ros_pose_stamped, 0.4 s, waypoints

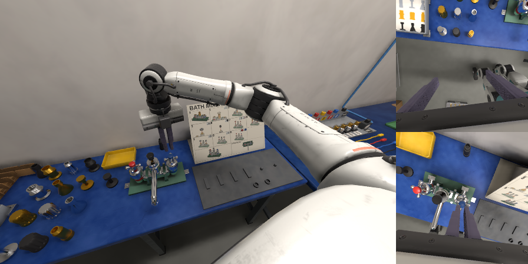R 509 -120 198, 0 0 -100, -8 -100 0, 10. L 320 360 312, 0 0 -100, 0 -100 0, 128. Base. Head -30 40. Camera 144 -42 571, 66 -38 -64, -50 -87 0
right_pose: {position: {x: 0.5092, y: -0.1200, z: 0.1977}, orientation: {x: -0.999, y: 0.040, z: -0.001, w: 0.000}}
right_gripper: {position: 0.0100}
left_pose: {position: {x: 0.3197, y: 0.3595, z: 0.3117}, orientation: {x: 1.000, y: 0.001, z: 0.000, w: 0.000}}
left_gripper: {position: 0.1280}
base: {forward: 0.0000, left: 0.0000, turn_left: 0.000}
head: {pan: -0.521, tilt: 0.699}

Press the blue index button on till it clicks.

right_pose: {position: {x: 0.5082, y: -0.0903, z: 0.2689}, orientation: {x: -0.996, y: 0.093, z: -0.002, w: 0.001}}
right_gripper: {position: 0.0596}
left_pose: {position: {x: 0.3194, y: 0.3596, z: 0.3117}, orientation: {x: 1.000, y: 0.001, z: 0.000, w: 0.000}}
head: {pan: -0.519, tilt: 0.699}
